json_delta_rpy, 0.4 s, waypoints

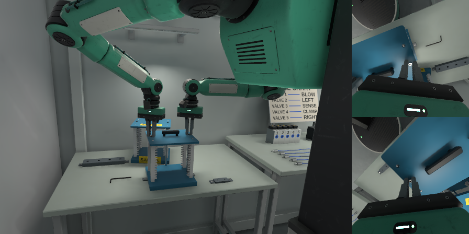R 506 47 223, 0 0 -100, 61 80 0, 9. L 532 221 222, 0 0 -100, 61 79 0, 12. Base. Camera -314 464 499, 90 -38 -22, -38 -92 3

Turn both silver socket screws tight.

{"right": {"position": {"x": 0.0, "y": -0.2, "z": 0.6}, "rotation": {"roll": 0.1, "pitch": -0.2, "yaw": 5.5}, "grip": 0.18}, "left": {"position": {"x": -0.4, "y": 0.3, "z": 1.0}, "rotation": {"roll": 0.1, "pitch": 0.1, "yaw": 5.4}, "grip": 0.18}, "base": {"forward": 0.0, "left": -0.1, "turn_left": 0.0}}
